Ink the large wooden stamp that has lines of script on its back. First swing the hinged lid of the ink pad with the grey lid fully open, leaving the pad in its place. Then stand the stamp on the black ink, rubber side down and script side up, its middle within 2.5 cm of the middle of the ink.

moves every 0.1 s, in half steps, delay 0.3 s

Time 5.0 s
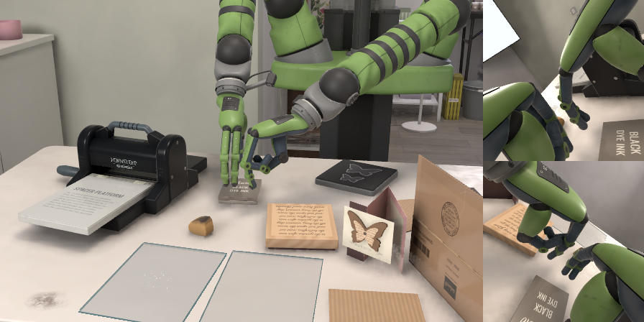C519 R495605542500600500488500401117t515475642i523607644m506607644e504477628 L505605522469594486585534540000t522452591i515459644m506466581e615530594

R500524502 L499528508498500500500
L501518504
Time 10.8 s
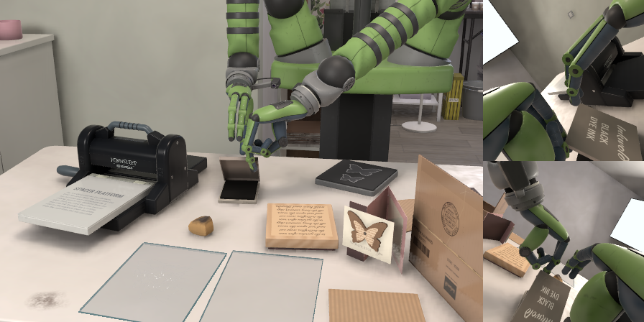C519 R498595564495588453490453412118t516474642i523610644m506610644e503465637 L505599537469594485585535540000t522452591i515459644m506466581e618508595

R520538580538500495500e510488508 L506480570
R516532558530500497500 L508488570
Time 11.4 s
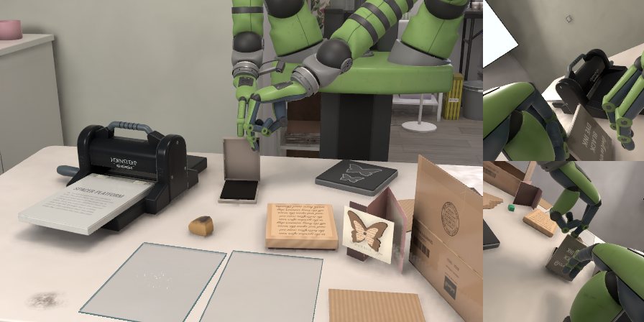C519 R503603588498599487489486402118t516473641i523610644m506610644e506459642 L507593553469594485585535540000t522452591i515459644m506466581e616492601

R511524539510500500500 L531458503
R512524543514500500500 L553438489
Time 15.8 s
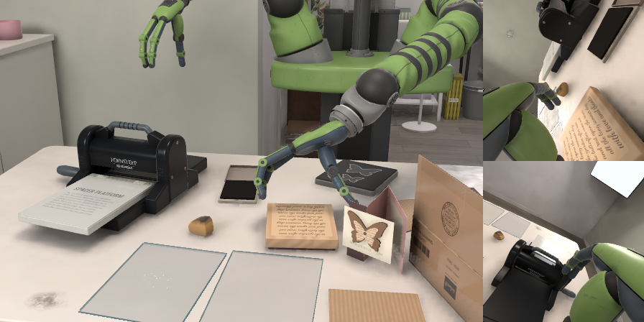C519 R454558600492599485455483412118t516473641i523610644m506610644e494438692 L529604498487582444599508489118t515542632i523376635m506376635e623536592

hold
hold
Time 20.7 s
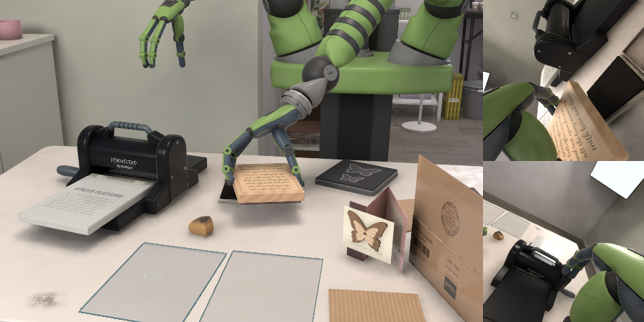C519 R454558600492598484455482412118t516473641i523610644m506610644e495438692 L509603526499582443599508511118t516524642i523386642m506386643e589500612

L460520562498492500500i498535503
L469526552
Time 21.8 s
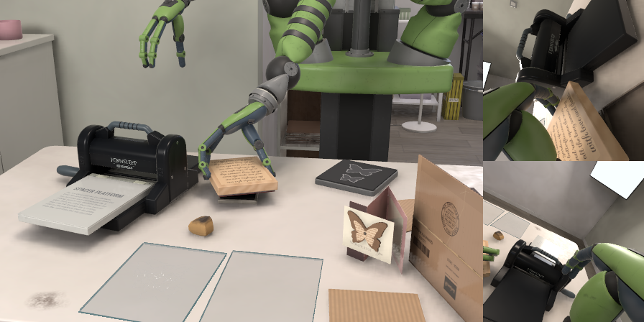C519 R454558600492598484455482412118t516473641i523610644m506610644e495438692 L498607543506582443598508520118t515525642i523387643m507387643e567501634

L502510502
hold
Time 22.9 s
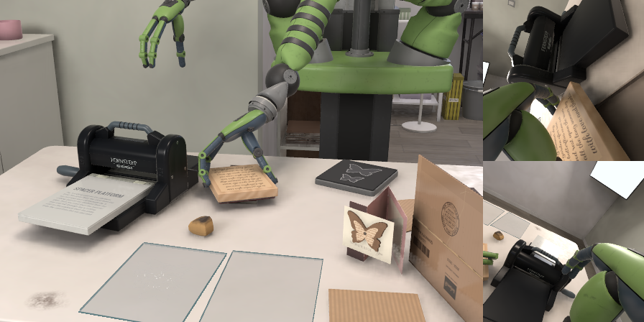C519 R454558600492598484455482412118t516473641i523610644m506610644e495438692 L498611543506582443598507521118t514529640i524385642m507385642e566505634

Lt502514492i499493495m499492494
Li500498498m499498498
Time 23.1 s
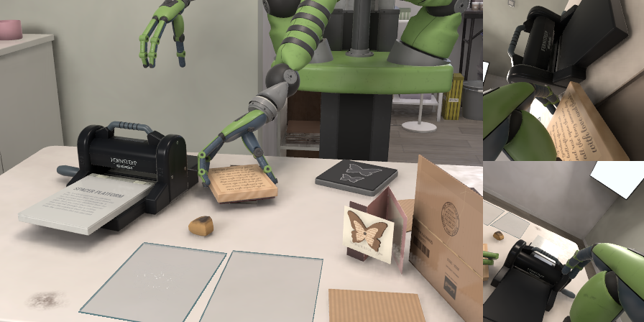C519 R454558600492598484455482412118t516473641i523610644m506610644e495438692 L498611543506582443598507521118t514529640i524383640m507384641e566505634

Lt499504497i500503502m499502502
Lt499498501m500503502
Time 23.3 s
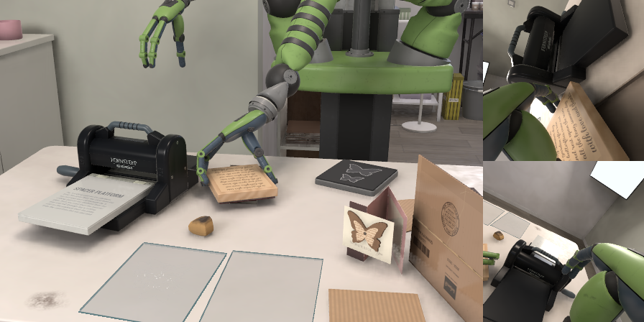C519 R454558600492598484455482412118t516473641i523610644m506610644e495438692 L498611543506582443598507520118t516533638i523377636m507377636e566505634

Lt500496502
hold
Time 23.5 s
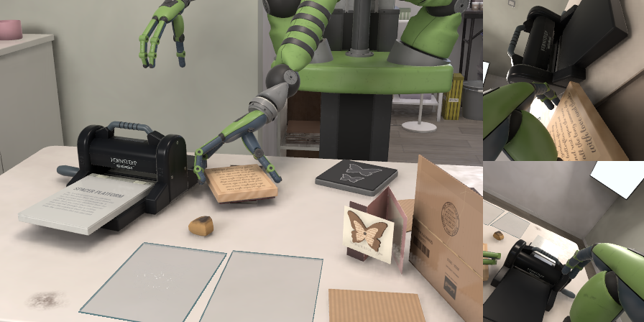C519 R454558600492598484455482412118t516473641i523610644m506610644e495438692 L498611543506582443598507520118t516543633i523376635m506376635e566505634

L502492502
L502468502t500501500
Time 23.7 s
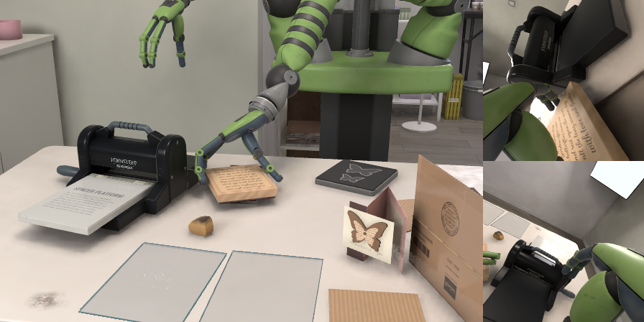C519 R454558600492598484455482412118t516473641i523610644m506610644e495438692 L498611543506582443598507520118t515541634i523378637m506378637e566505634

L502438502
L505416505t499500500
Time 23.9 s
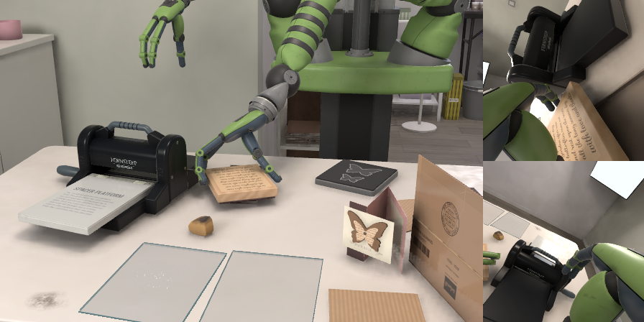C519 R454558600492598484455482412118t516473641i523610644m506610644e495438692 L498611543506582443598507520118t515539634i523379637m506378637e566505634

L512410512502500502500t500499500
L531406525513500502500
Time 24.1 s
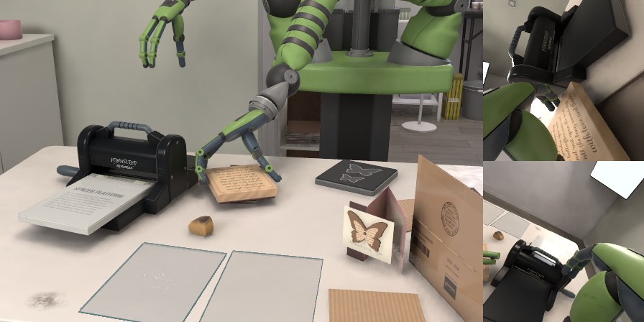C519 R454558600492598484455482412118t516473641i523610644m506610644e495438692 L498609543506582443598507520118t515539635i523379637m506378637e567501634

L547402538523498502500
L562398550531498503500
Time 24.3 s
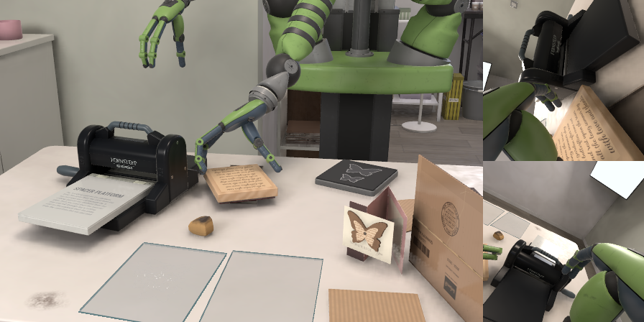C519 R454558600492598484455482412118t516473641i523610644m506610644e495438692 L498602543506582442598508520118t515540634i523379637m506378637e569495635

L565398560535498504500
L568398561535500504500
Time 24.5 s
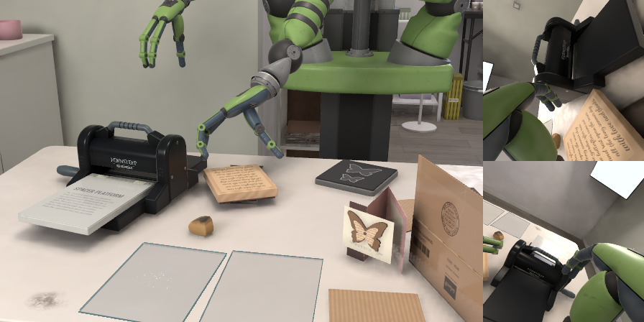C519 R454558600492598484455482412118t516473641i523610644m506610644e495438692 L501594546505584445598508521118t515539634i523379637m506378637e576486633

L565404560533500504500
L548432542523500502500
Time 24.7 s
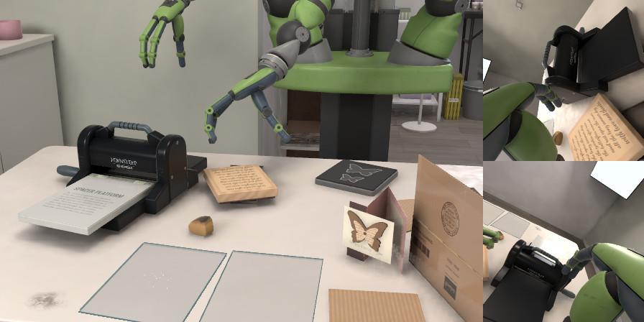C519 R454558600492598484455482412118t516473641i523610644m506610644e495438692 L506586550505588453597507522118t515539635i523379637m506378637e586476630

L527464524
L510490508506500499500
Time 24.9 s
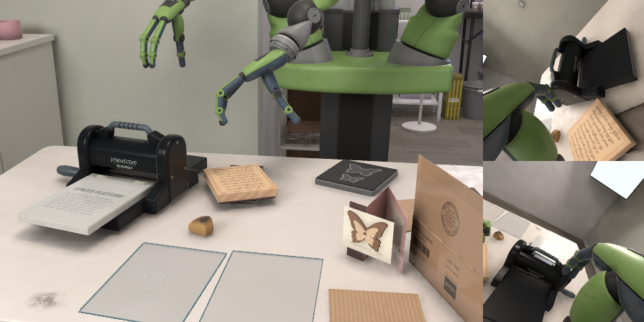C519 R454558600492598484455482412118t516473641i523610644m506610644e495438692 L511577556503592462597506523118t515539635i523379637m506378637e598468627

L502496502
hold
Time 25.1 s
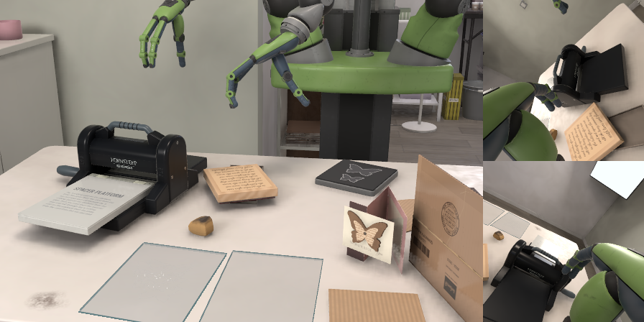C519 R454558600492598484455482412118t516473641i523610644m506610644e495438692 L515572560502595468597505523118t515539635i523379637m506378637e604465626

hold
hold
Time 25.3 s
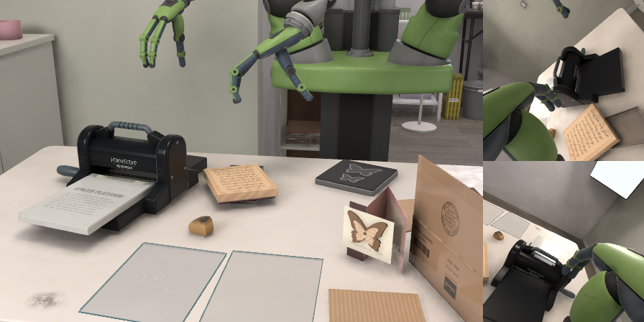C519 R454558600492598484455482412118t516473641i523610644m506610644e495438692 L516571560503595469597504523118t515539635i523379637m506378637e604465625

hold
hold
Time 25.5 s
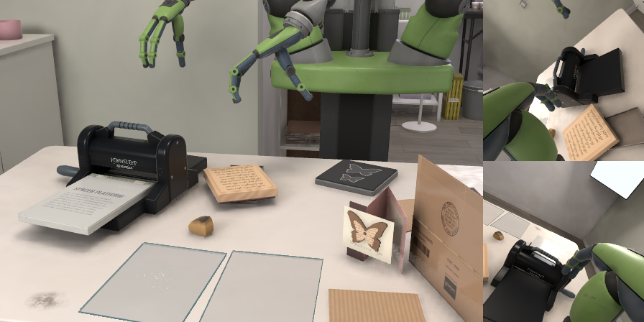C519 R454558600492598484455482412118t516473641i523610644m506610644e495438692 L516571560503595470597504523118t515539635i523379637m506378637e605465625

hold
hold
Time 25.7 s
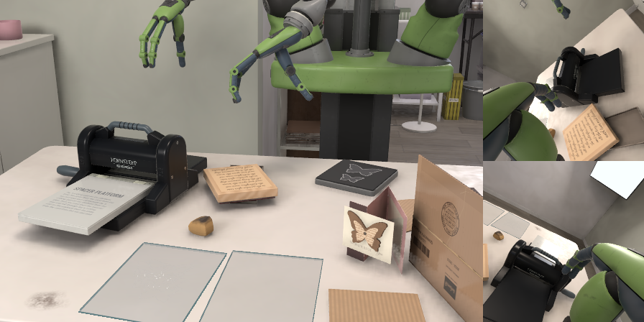C519 R454558600492598484455482412118t516473641i523610644m506610644e495438692 L516571560503595470597504523118t515539635i523379637m506378637e605465625

hold
hold
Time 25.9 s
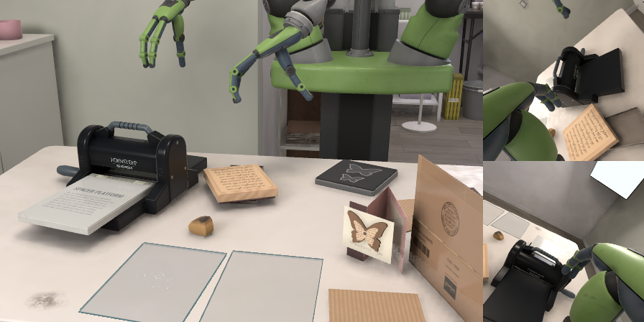C519 R454558600492598484455482412118t516473641i523610644m506610644e495438692 L516571560503595470597504523118t515539635i523379637m506378637e605465625

L502498502
hold
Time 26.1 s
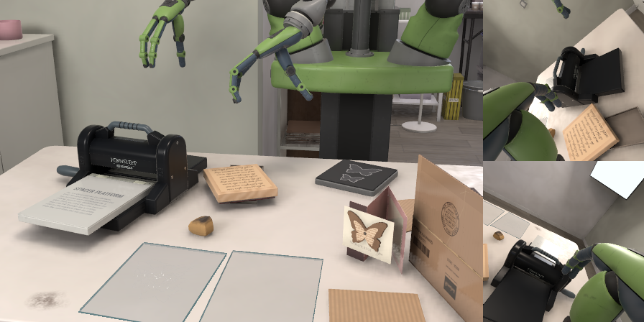C519 R454558600492598484455482412118t516473641i523610644m506610644e495438692 L516571560503595470597504523118t515539635i523379637m506378637e605465625

done
